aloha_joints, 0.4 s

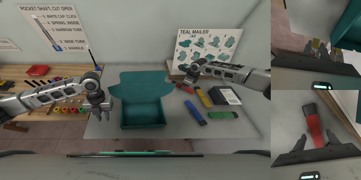R joints 67 47 -93 69 72 -61 -25, 523 -360 802, 14 -10 -99, 80 -58 17, 68. L joints 46 47 -71 123 77 -98 75, 254 156 878, -34 -2 -94, 5 -100 0, 28. Torso joints 463. Base. Head 0 55. Camera 112 0 1325, 57 0 -82, 0 -100 0
[0.802, 0.814, -1.240, 2.141, 1.344, -1.717, 1.309, 0.26, 1.165, 0.824, -1.628, 1.205, 1.260, -1.065, -0.444, 0.62, 0.463, 0.000, 0.000, 0.000, -0.001, 0.960]

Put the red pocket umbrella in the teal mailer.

[0.801, 0.815, -1.240, 2.141, 1.344, -1.717, 1.309, 0.26, 1.125, 0.783, -1.624, 1.126, 1.260, -1.022, -0.466, 0.62, 0.463, 0.000, 0.000, 0.000, -0.003, 0.958]
